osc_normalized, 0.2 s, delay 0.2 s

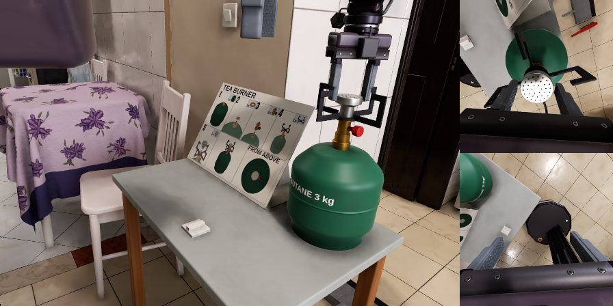R 322 -81 452, 0 0 -100, -56 -83 0, 110. L 619 91 330, 0 1 -100, 98 -20 0, 61. Camera 147 -447 450, 34 87 -36, 94 -35 4

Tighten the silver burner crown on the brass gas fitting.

[0.000, 0.000, 0.000, 0.000, 0.000, 0.000, -1.00, -0.001, -0.001, 0.042, 0.000, 0.000, 0.000, -0.11]
